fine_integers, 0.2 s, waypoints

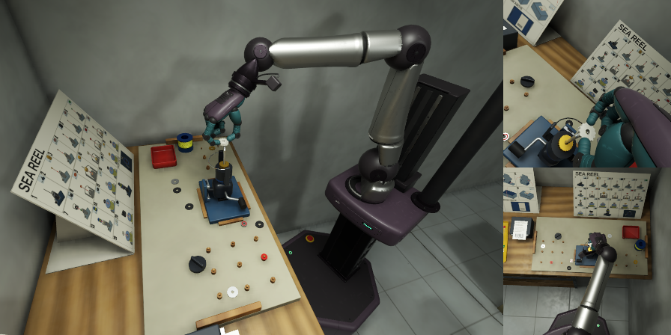R 495 -236 1086, 1 12 -99, 99 -11 0, 10, tips 18 29 107, 18 63 108, 7 45 64, -10 42 58, -21 41 52. Base. Camera 809 232 1484, -52 -57 -64, -79 61 9
49454,-23556,108641,-22779,-20454,-1363,965,1754,2924,10675,1795,6315,10828,672,4465,6436,-1034,4183,5764,-2147,4130,5235,0,0,0

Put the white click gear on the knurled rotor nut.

49347,-23040,108384,-23075,-20125,-1368,0,1736,3183,10507,1778,5930,10629,672,4415,6503,-1063,4210,5743,-2091,4126,5228,-14,32,0
